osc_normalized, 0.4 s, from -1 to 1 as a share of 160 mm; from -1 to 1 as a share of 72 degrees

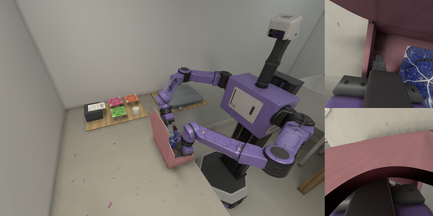R 577 -47 930, 0 58 -81, 0 -81 -58, 8. L 569 57 838, 24 1 -97, 0 -100 -1, 0. Base. Camera 864 459 1562, -33 -72 -61, -92 39 3

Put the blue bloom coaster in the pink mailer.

[0.003, 0.148, -0.161, -0.007, 0.003, 0.002, 0.91, 0.000, 0.000, 0.000, 0.000, 0.000, 0.000, 1.00, 0.000, 0.000, 0.000]
